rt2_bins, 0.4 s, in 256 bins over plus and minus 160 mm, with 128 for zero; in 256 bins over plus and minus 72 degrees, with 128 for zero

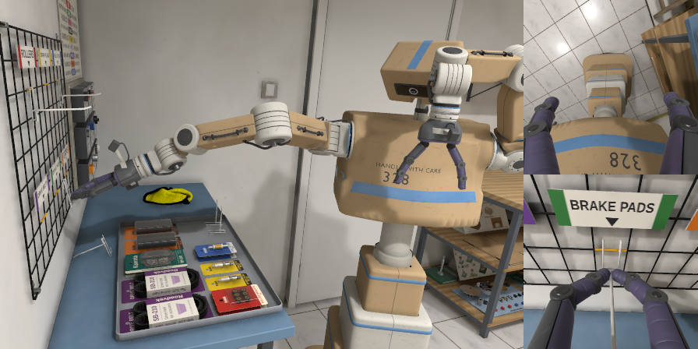R 360 -876 253, 39 -83 -39, -90 -43 0, 0, tips 0 -8 147, 0 8 147. L 281 -42 339, 0 0 -100, 0 -100 0, 126, tips 0 75 146, 0 -74 147. Base. Camera 1131 -385 566, -96 -7 -28, -9 99 7

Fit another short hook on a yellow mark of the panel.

0 132 121 125 129 129 127 255 128 128 128 128 128 128 128 128 128 128 128 128 0 128 128 128 128 128 128 128 128 128
